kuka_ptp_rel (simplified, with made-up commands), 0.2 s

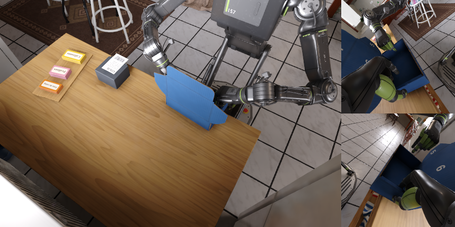R joints 27 41 -34 108 80 -75 -46, 397 -125 48, 1 10 -100, 8 99 10, 0, tips 15 36 124, 16 56 123, 7 45 62, -10 43 56, -22 42 51. L joints 40 39 -40 107 86 -81 -42, 406 103 107, -1 -8 -100, 2 100 -8, 29, tips 15 -16 125, 15 -77 125, 6 -44 74, -10 -40 66, -22 -39 59. Torso joints 404. Base. Camera 981 212 918, -44 -28 -85, -54 84 0

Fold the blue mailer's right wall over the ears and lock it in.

R: PTP_REL {A1 -0.33, A2 0.26, A3 0.08, A4 0.59, A5 -0.05, A6 0.12, A7 0.26}
L: PTP_REL {A1 -0.20, A2 0.04, A3 -0.06, A4 0.19, A5 -0.14, A6 0.15, A7 0.06}
L: GRIP(29.1)
